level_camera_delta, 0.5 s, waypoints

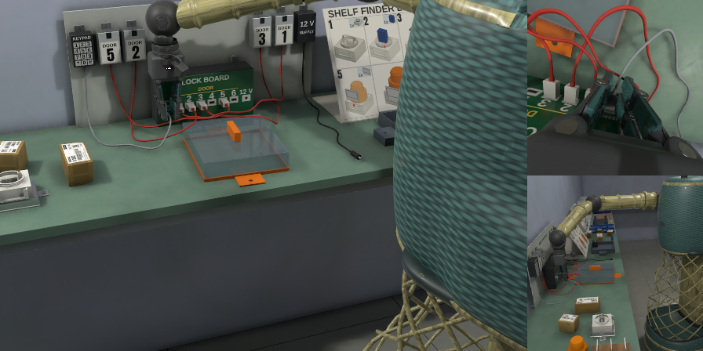R -229 718 1719, 0 100 -1, -94 -1 -35, 17. Camera 780, 0 46 89, 100 -1 0

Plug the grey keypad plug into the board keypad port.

R494500517501500501483
